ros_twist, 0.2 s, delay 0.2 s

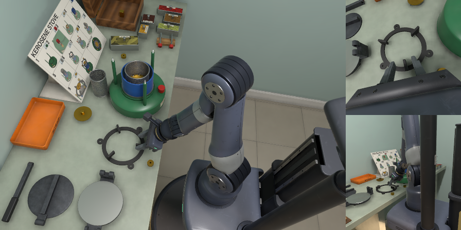R 375 -129 61, 62 -1 -79, -2 -100 0, 45. Base. Camera 276 355 1035, -1 -54 -84, -99 -12 9

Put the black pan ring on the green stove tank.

twist: {linear: {x: 0.000, y: 0.000, z: -0.003}, angular: {x: 0.00, y: 0.01, z: 0.04}}
gripper: {position: 0.035}
cmd_vel: {linear: {x: 0.000, y: 0.000}, angular: {z: 0.00}}
